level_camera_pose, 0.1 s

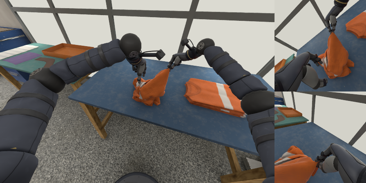R 215 333 577, -43 90 -6, -14 0 99, 0, tips 15 38 125, 25 48 125, 7 49 126, -10 43 56, -22 42 51. L 20 306 436, 0 100 0, -27 0 -96, 49, tips 15 -14 124, 24 -78 125, 6 -78 125, -10 -40 66, -21 -39 60. Base. Head 4 43. Camera 1320, 0 69 73, 100 0 0
R554583394457590494486500599000t500500500i500500500m500500500r500500500l500500500 L505577359500600500473500404049t500500500i500500500m500500500r500500500l500500500 B500500500 E500500

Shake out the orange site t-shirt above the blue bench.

R555579396458591497491499600000t505535481i493484492m497482489l501499501 L514582359500600500469500405037t501488498i499507499m500506498r500500498l500500498
